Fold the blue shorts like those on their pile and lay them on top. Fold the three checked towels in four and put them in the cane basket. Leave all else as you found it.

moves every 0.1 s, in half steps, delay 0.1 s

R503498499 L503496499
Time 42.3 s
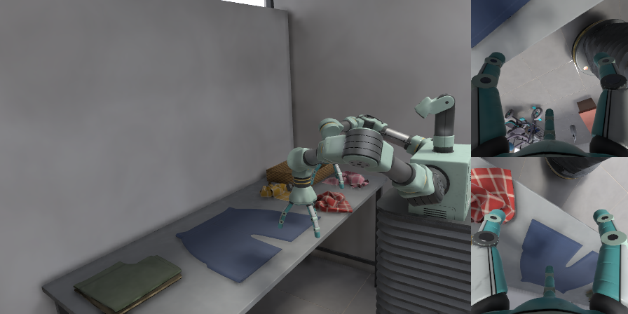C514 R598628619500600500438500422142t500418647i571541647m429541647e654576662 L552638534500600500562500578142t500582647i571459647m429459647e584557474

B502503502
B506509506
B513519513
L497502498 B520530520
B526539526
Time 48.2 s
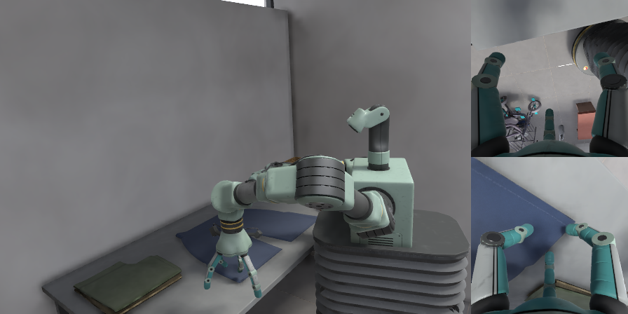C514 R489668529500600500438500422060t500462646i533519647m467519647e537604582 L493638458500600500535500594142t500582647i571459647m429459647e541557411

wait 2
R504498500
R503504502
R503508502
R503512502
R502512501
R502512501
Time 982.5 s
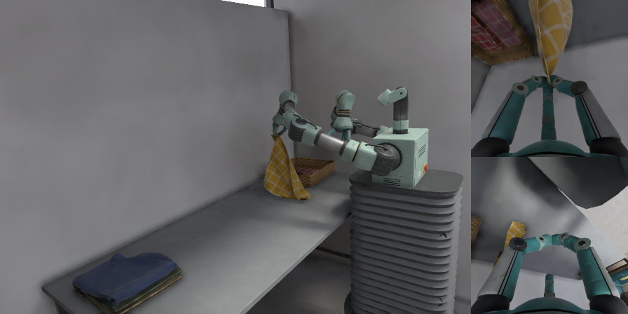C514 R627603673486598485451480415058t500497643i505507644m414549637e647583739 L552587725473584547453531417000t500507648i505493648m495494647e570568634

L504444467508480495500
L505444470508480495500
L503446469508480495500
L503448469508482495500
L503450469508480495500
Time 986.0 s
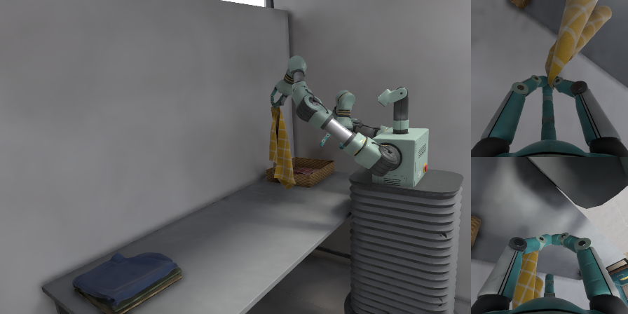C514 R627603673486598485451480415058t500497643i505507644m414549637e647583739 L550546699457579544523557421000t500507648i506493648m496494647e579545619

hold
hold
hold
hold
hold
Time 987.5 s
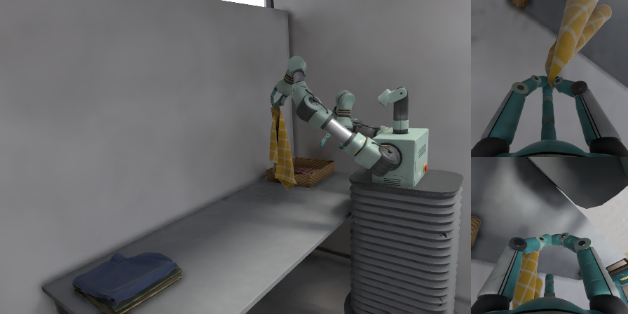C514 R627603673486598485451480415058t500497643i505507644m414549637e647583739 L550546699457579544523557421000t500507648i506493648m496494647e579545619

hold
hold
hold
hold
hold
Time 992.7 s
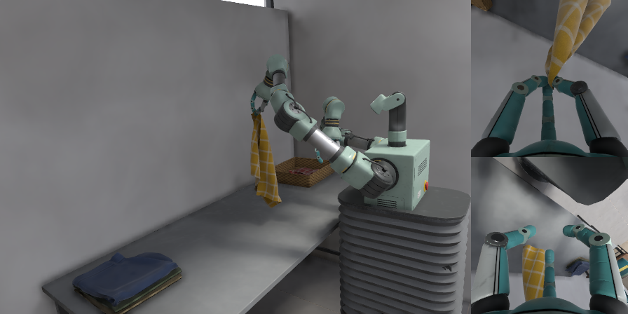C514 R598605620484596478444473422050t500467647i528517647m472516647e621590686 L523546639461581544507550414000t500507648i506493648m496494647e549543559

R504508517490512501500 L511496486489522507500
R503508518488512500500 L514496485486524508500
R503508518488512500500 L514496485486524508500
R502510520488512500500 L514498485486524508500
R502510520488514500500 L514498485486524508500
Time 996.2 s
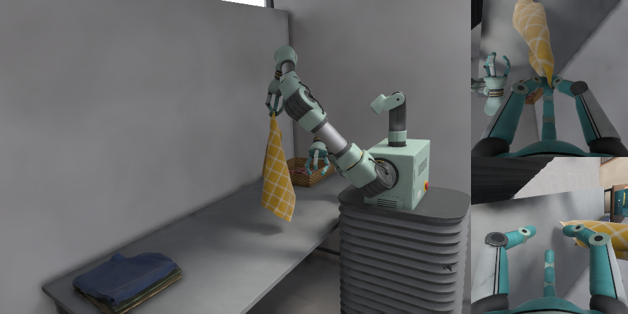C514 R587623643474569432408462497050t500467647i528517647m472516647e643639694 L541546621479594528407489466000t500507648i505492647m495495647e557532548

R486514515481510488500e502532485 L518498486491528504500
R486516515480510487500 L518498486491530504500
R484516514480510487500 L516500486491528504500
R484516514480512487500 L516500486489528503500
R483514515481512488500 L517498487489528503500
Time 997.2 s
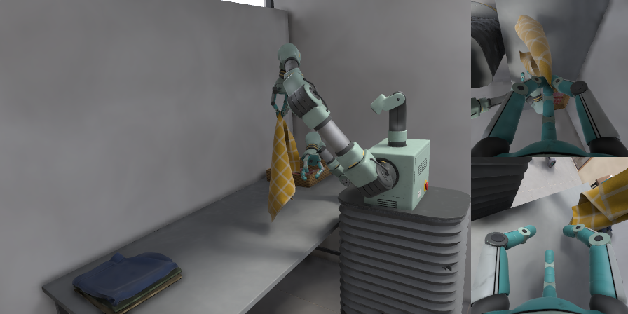C514 R581629650474553419404481519050t500467647i528517647m472516647e644649689 L548547616484596522402482506000t500507648i504492647m495495647e560530545

R486512510485508490500 L514498490492522502500
R488512511486508492500 L514498490492520502500
R489510510488508493500 L514498490492518502500
R490508508488506493500 L514498490493516503500
R491506506490506494500 L511500490494516501500
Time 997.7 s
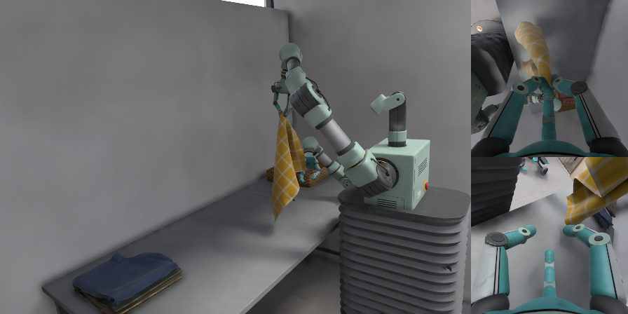C514 R578632652472546416404489526050t500467647i528517647m472516647e644652687 L550547614485597518404482522000t500507648i504492647m495495647e562528545

R491506506490506494500 L510498492496514502500
R494506506492504495500 L507498493497512501500
R494506506493504496500 L509498494496510502500
R495504504495502497500 L508498495497508501500
R496502502497502498500 L508498495497506501500
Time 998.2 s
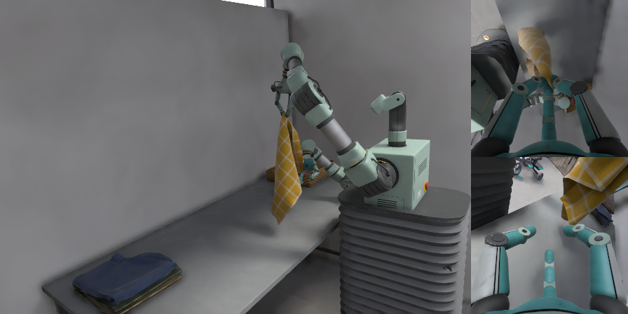C514 R576633654471542414404495529050t500467647i528517647m472516647e644653686 L551547613486598516407481531000t500507648i504492647m495495647e563528544

R497500501497502498500 L505498496
hold
hold
L502498497500502500500
hold
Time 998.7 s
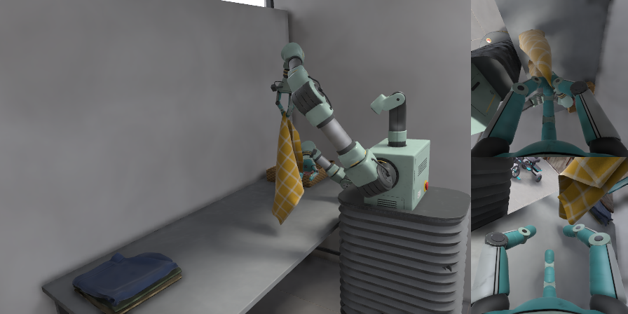C514 R575634654471540413405497530050t500467647i528517647m472516647e644653686 L552547612486598516407482533000t500507648i504492647m495495647e563528544

hold
hold
hold
hold
hold
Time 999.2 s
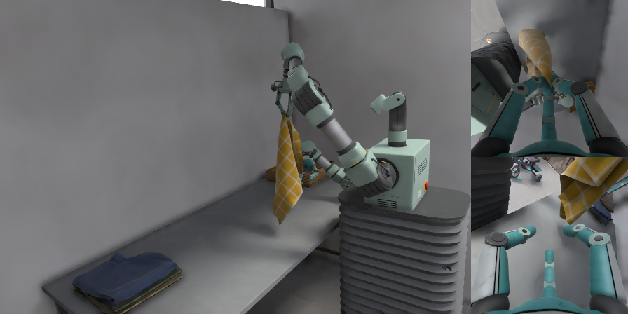C514 R575634654471540413405497530050t500467647i528517647m472516647e644654686 L552547612486598516408482534000t500507648i504492647m495495647e563528544

L501500498
hold
hold
L502498497
hold
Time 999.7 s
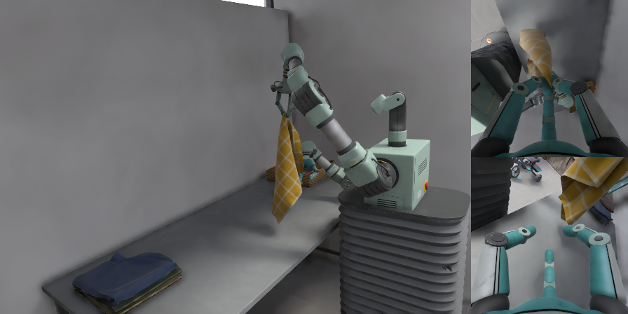C514 R575634654471540413405497530050t500467647i528517647m472516647e644653686 L552548612486598516408482534000t500507648i504492647m495495647e563528544

hold
hold
hold
hold
hold
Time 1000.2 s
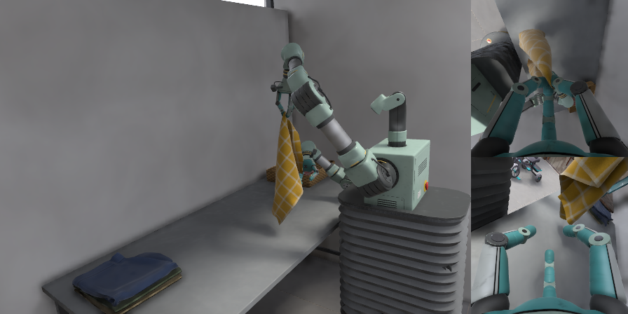C514 R575634654471540413405497530050t500467647i528517647m472516647e644653686 L552548612486598516408482534000t500507648i504492647m495495647e563528544

hold
hold
hold
hold
hold
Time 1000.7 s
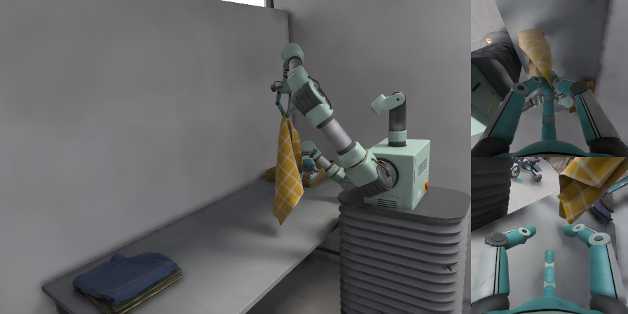C514 R575634654471540413405497530050t500467647i528517647m472516647e644653686 L552548612486598516408482534000t500507648i504492647m495495647e563528544

hold
hold
hold
hold
hold
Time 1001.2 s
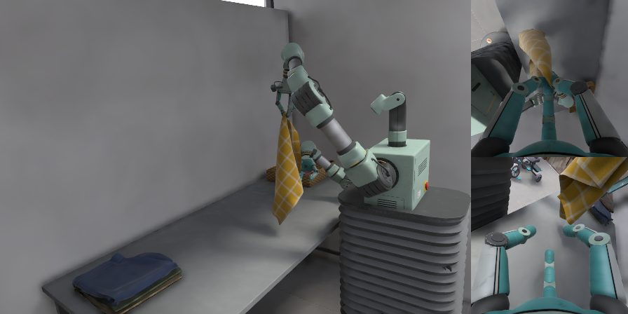C514 R575634654471540413405497530050t500467647i528517647m472516647e644653686 L552548612486598516408482534000t500507648i504492647m495495647e563528544

hold
hold
hold
hold
hold
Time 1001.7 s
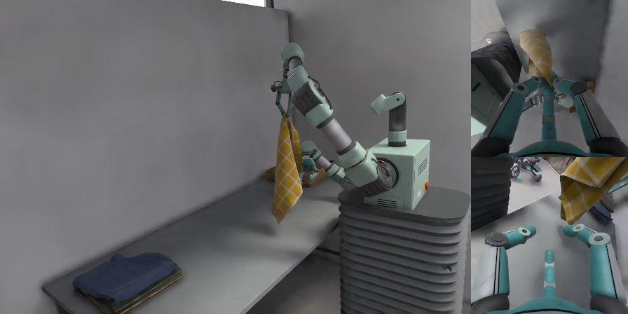C514 R575634654471540413405497530050t500467647i528517647m472516647e644653686 L552548612486598516408482534000t500507648i504492647m495495647e563528544

hold
hold
hold
hold
hold
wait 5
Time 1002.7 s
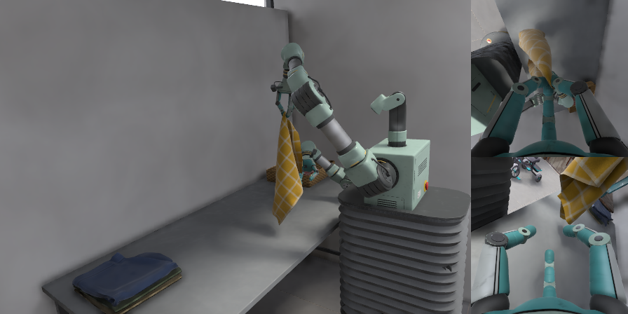C514 R575634654471540413405497530050t500467647i528517647m472516647e644653686 L552548612486598516408482534000t500507648i504492647m495495647e563528544

hold
hold
hold
hold
hold
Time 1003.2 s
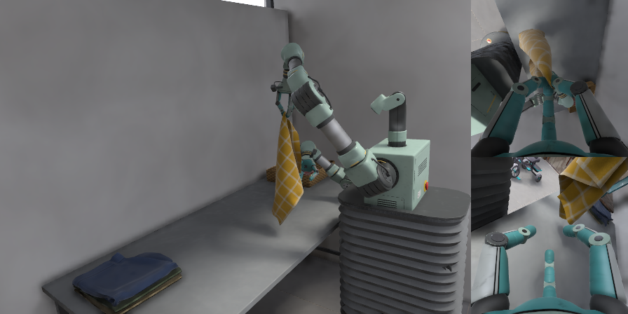C514 R575634654471540413405497530050t500467647i528517647m472516647e644653686 L552548612486598516408482534000t500507648i504492647m495495647e563528544

hold
hold
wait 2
R502498497502500501500t500501500i499499500m501500500 L501498498
R500498496502500504500 L501498498500498500500
hold
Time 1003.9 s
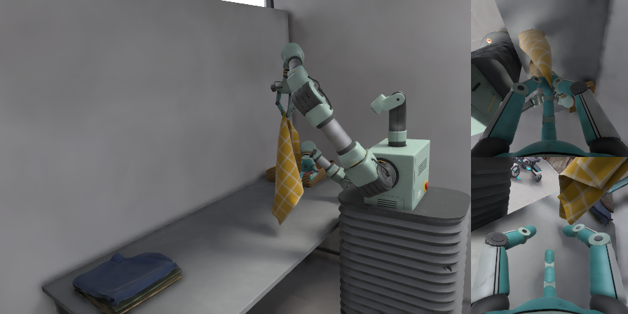C514 R575634654471541413405496530049t500468646i528516647m472516647e644654686 L552548612486598516408482534000t500507648i504492647m495495647e563528544

R502498497501500506500 L500498500
R502496497503500507500 L502498501500498500500
R502498497505500508500
R502498497505500508500 L502496501500496500500
R503498495504500509500 L500496500
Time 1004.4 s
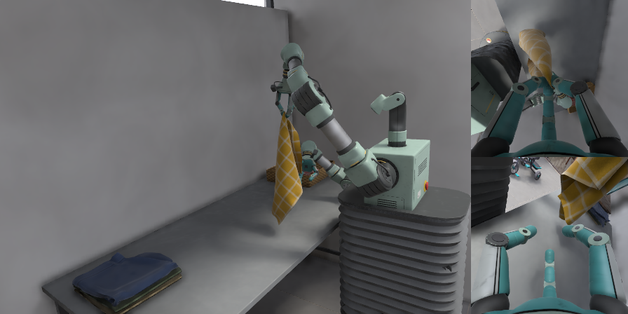C514 R575634654469541414405491530048t500468646i528516647m472516647e644654686 L552548613486598515407482532000t500507648i504492647m495495647e563528544

R503498495505500510500 L500496500500496500500
R503498495504500512500 L500498500501496498500
R501498494506500513500 L500498500501496498500
R501498494506500513500 L500498500501494498500
R503498492508500514500 L500498500
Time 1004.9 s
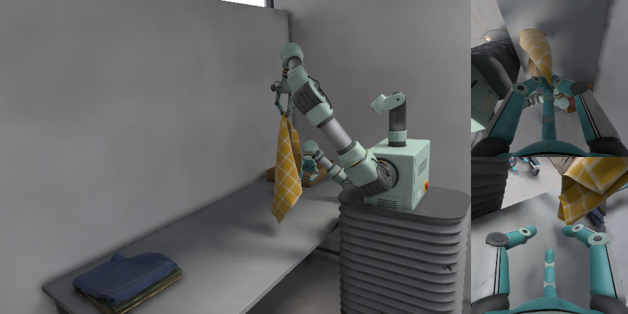C514 R575634653466542416406483530048t500468646i528516647m472516647e645656685 L551547613487598515406482530000t500507648i504492647m495495647e563528545

R503498492508500514500 L500498500502494501500
R504498493508500517500 L499498502502494501500
R503498492508500517500 L499498502502494501500
R503500492509500520500 L499498502501494498500
R503500492509500520500 L499498502501494498500
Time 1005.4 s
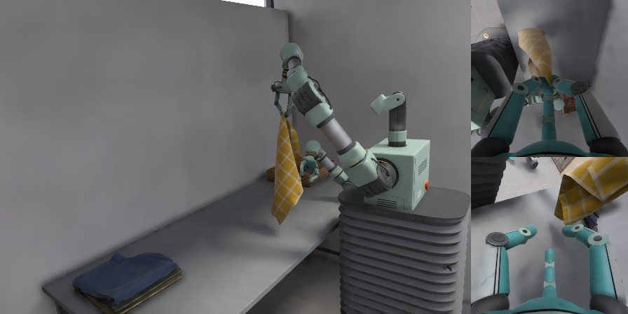C514 R575634652461542418409471528048t500468646i528516647m472516647e647658684 L551547614486598516405482526000t500507648i504492647m495495647e563528545

R504500490509500520500 L498498503501494498500
R504498490509500520500 L498496503501492498500
R502498489509500520500
R501498491509500520500 L499496502500492500500
R501500491509500520500 L499498502500494500500
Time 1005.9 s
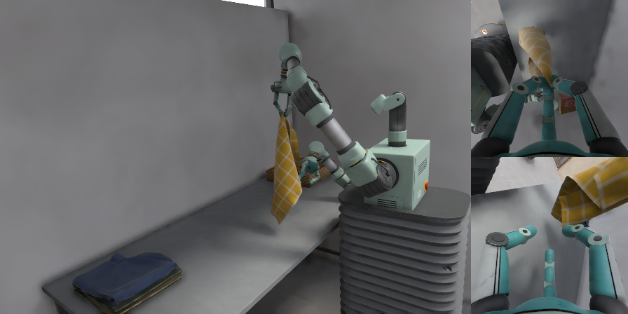C514 R575634650455541421414456526048t500468646i528516647m472516647e648660683 L550547615486598515404483521000t500507648i504492647m495495647e563528547

R501500491509500520500 L498498503500492500500
R502500489509500520500 L498498503501494498500
R502500489511500521500e503514488 L498498503503494499500
R501500491511500521500e503514488 L499498502503494499500
R501500491511500521500e503514488 L499498502503492499500
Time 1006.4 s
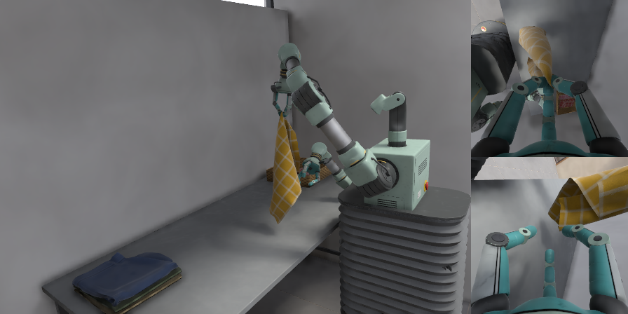C514 R575635649449540424421443523048t500468646i528516647m472516647e650663681 L549547616486598515403483517000t500507648i504492647m495495647e563528548

R501500491510500518500e505512489 L499498502501492498500
R502500489510498518500 L501498503501492498500
R501498491509498520500 L501498503
R501500491509500520500 L499498502500494500500
R502500489509500520500 L498498503500494500500
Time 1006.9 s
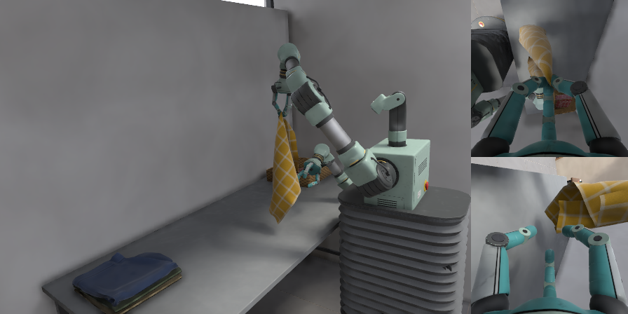C514 R575634648444538426430431518048t500468646i528516647m472516647e651665679 L549547616486598515402484512000t500507648i504492647m495495647e563528549

R503506488509500520500 L498498503501492498500
R503498499500500500500 L504498500500500500500
hold
hold
hold
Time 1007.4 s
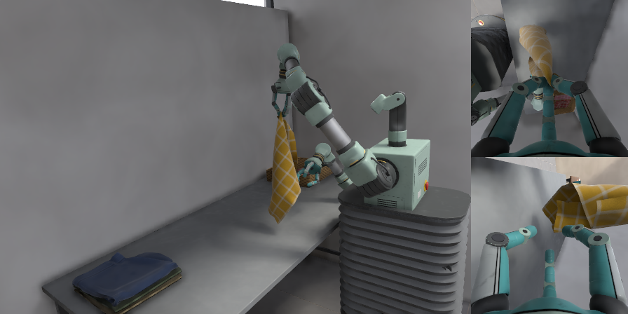C514 R575634648443538427432429517048t500468646i528516647m472516647e651666679 L548547616486598515402484511000t500507648i504492647m495495647e564528549

hold
R502496501500500500500 L503498499
R503488499
R503482499
R503476499
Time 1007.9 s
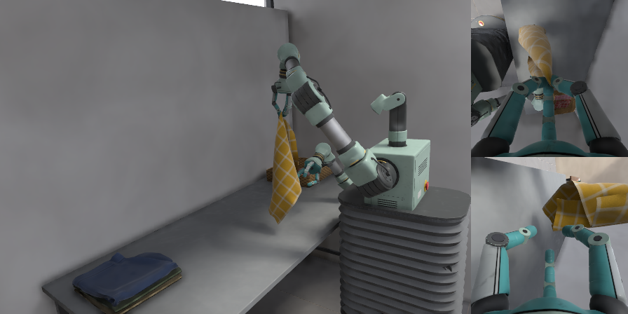C514 R575633648443538427432429517048t500468646i528516647m472516647e651665679 L548547617486598515402484511000t500507648i504492647m495495647e564528549

hold
hold
hold
hold
hold
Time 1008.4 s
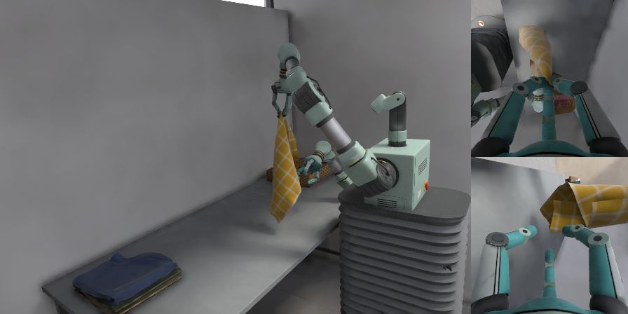C514 R575631648443538427432429517048t500468646i528516647m472516647e650664680 L548547617486598515402484511000t500507648i504492647m495495647e564528549

hold
hold
hold
hold
hold
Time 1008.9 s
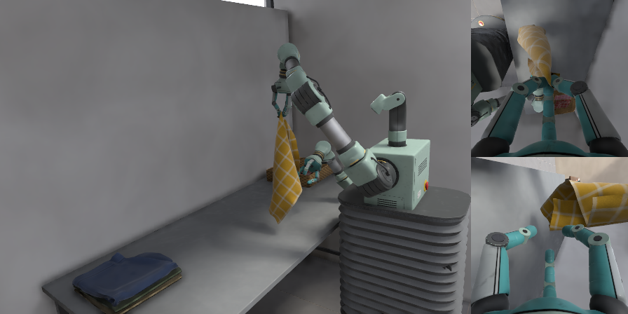C514 R575631648443538427432429517048t500468646i528516647m472516647e650664680 L548547617486598515402484511000t500507648i504492647m495495647e564528549

hold
hold
hold
hold
hold
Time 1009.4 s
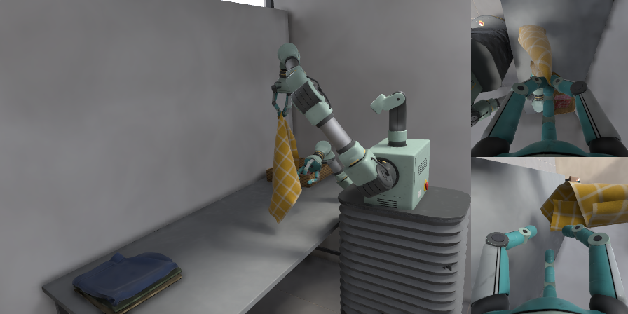C514 R575631648443538427432429517048t500468646i528516647m472516647e650664680 L548547617486598515402484511000t500507648i504492647m495495647e564528549

hold
hold
hold
hold
hold
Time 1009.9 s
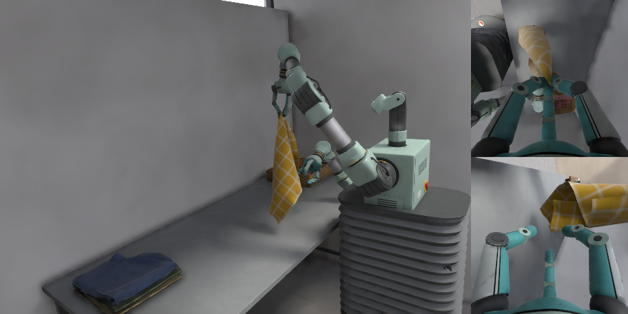C514 R575631648443538427432429517048t500468646i528516647m472516647e650664680 L548547617486598515402484511000t500507648i504492647m495495647e564528549

hold
hold
hold
hold
hold
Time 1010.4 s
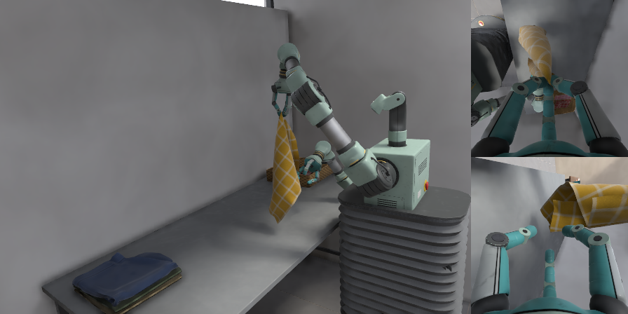C514 R575631648443538427432429517048t500468646i528516647m472516647e650664680 L548547617486598515402484511000t500507648i504492647m495495647e564528549

hold
hold
hold
hold
hold
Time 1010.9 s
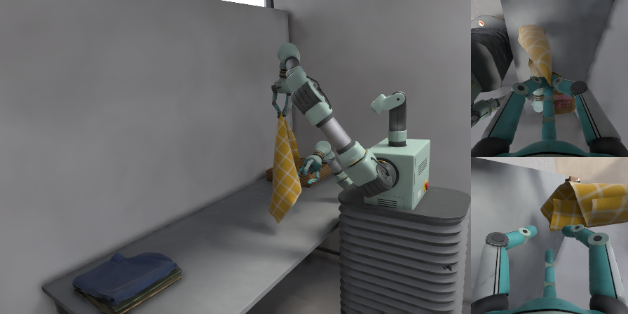C514 R575631648443538427432429517048t500468646i528516647m472516647e650664680 L548547617486598515402484511000t500507648i504492647m495495647e564528549

hold
hold
hold
hold
hold
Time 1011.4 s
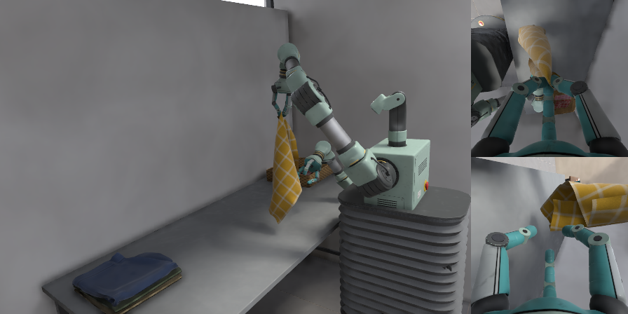C514 R575631648443538427432429517048t500468646i528516647m472516647e650664680 L548547617486598515402484511000t500507648i504493647m495495647e564528549

hold
hold
hold
hold
Re505496508
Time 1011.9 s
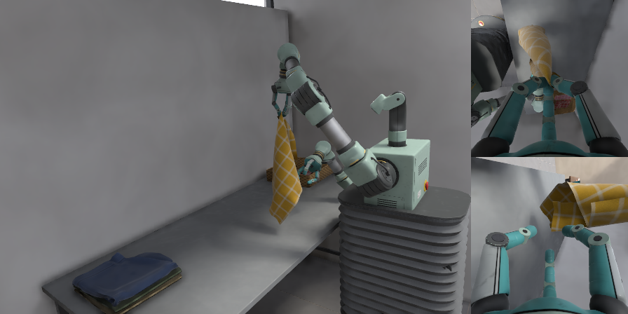C514 R575631648443538427432429517048t500468646i528516647m472516647e650664680 L548547617486598515402484511000t500507648i504493647m495495647e564528549

Re520486524
Re538474545
Re551462558
Re557452564
Re557444564
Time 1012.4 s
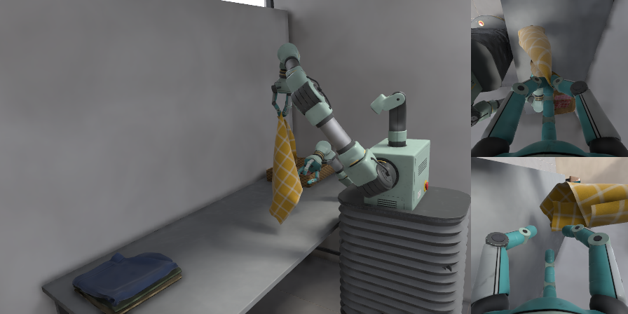C514 R575631648443538427432429517048t500468646i528516647m472516647e657659688 L548547617486598515402484511000t500507648i504493647m495495647e564528549

Re553438562
Re550434560
Re548430556
Re543424553
Re539420548
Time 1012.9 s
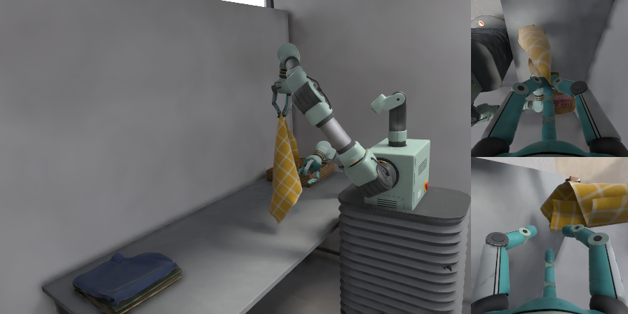C514 R575631648443538427431429517048t500468646i528516647m472516647e667645700 L548547617486598515402484511000t500507648i504493647m495495647e564528549

Re535418543
Re531418538
Re522418533
Re520418529
Re513416525
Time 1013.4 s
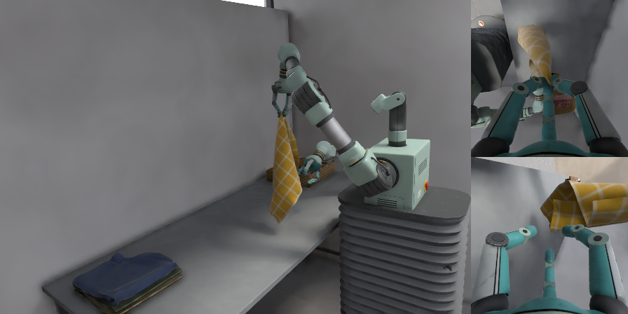C514 R575631648443538427432429517048t500468646i528516647m472516647e674629708 L549547617486598515402484511000t500507648i504492647m495495647e564528549

Re509420520
Re508420517
Re504432512
hold
hold
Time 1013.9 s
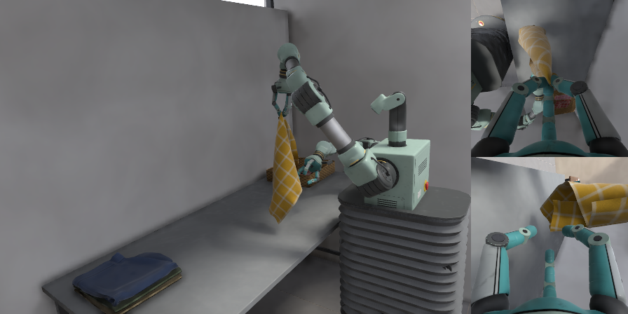C514 R575631648443538427432429517048t500468646i528516647m472516647e676614711 L549547617486598515402484511000t500507648i504493647m495495647e564528549

hold
hold
hold
hold
hold
hold
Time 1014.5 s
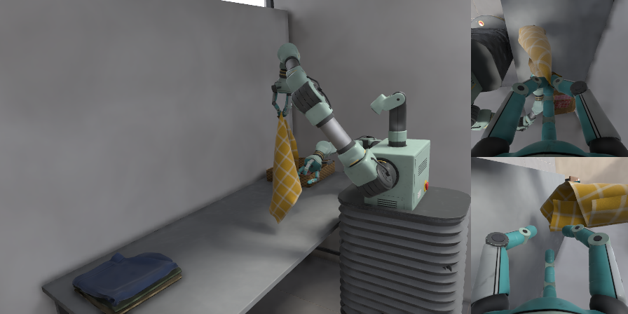C514 R575631648443538427432429517048t500468646i528516647m472516647e676613711 L549547617486598515402484511000t500507648i504492647m495495647e564528549

hold
hold
hold
hold
hold
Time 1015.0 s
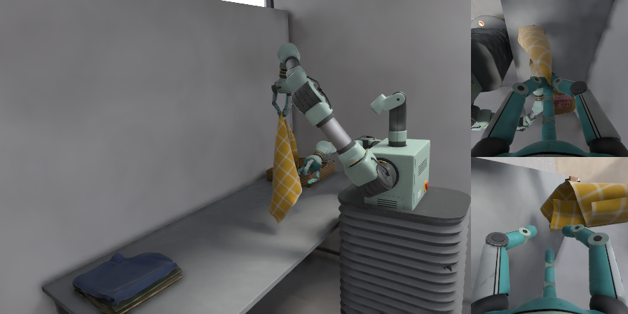C514 R575631648443538427432429517048t500468646i528516647m472516647e676613711 L549547617486598515402484511000t500507648i504492647m495495647e564528549

hold
hold
hold
hold
hold
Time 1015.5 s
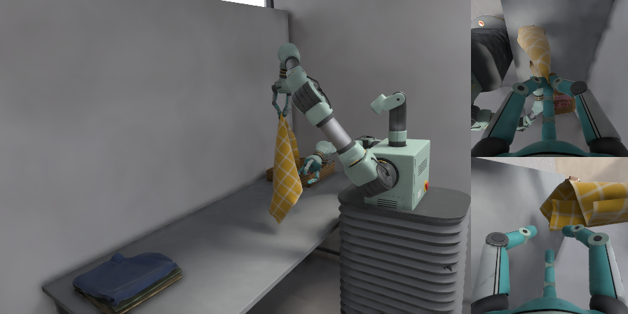C514 R575631648443538427432429517048t500468646i528516647m472516647e676613711 L549547617486598515402484511000t500507648i504492647m495495647e564528549

hold
hold
hold
hold
hold
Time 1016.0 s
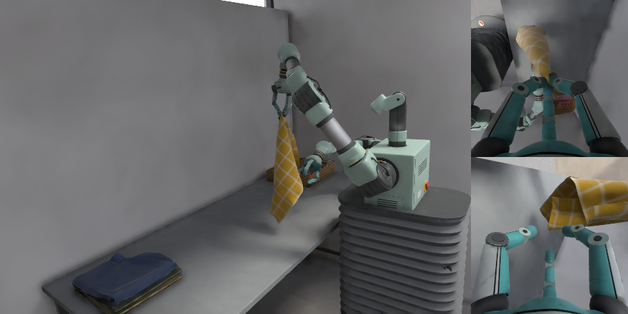C514 R575631648443538427432429517048t500468646i528516647m472516647e676613711 L549547617486598515402484511000t500507648i504492647m495495647e564528549

hold
hold
hold
hold
hold
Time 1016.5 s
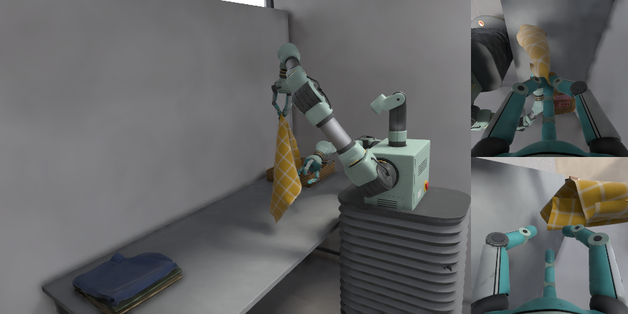C514 R575631648443538427432429517048t500468646i528516647m472516647e676613711 L549547617486598515402484511000t500507648i504492647m495495647e564528549

hold
hold
hold
hold
hold
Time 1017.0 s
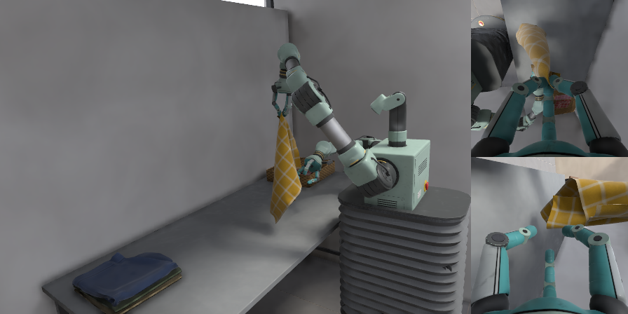C514 R575631648443538427432429517048t500468646i528516647m472516647e676613711 L549547617486598515402484511000t500507648i504493647m495495647e564528549

hold
hold
hold
hold
hold
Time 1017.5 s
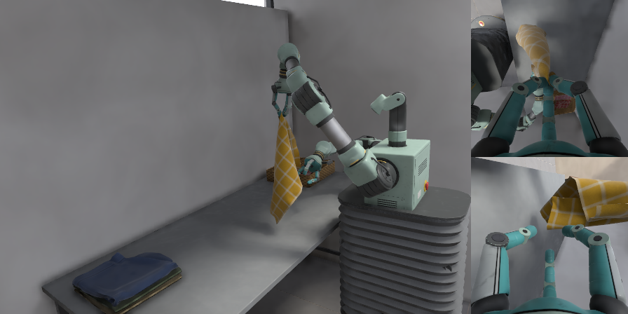C514 R575631648443538427432429517048t500468646i528516647m472516647e676613711 L549547617486598515402484511000t500507648i504493647m495495647e564528549

hold
hold
hold
hold
hold
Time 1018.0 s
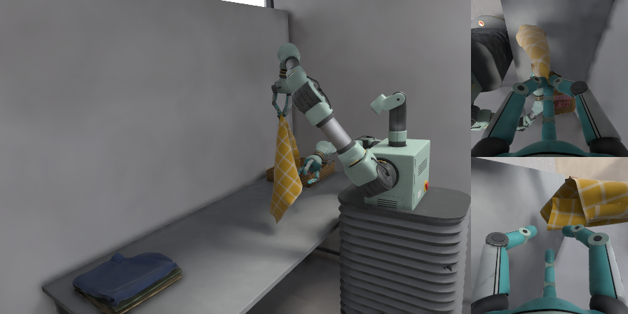C514 R575631648443538427432429517048t500468646i528516647m472516647e676613711 L549547617486598515402484511000t500507648i504493647m495495647e564528549

hold
hold
hold
hold
hold
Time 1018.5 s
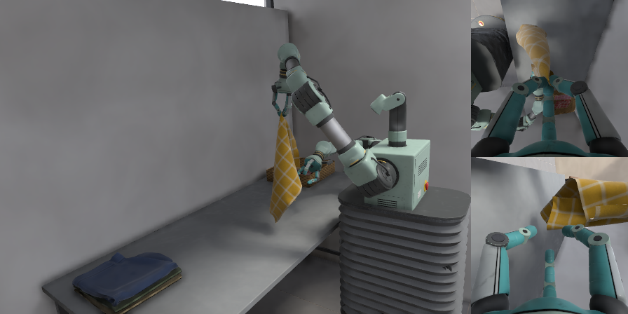C514 R575631648443538427432429517048t500468646i528516647m472516647e676613711 L549547617486598515402484511000t500507648i504493647m495495647e564528549

Li463526458
hold
hold
hold
R499498497502500501500
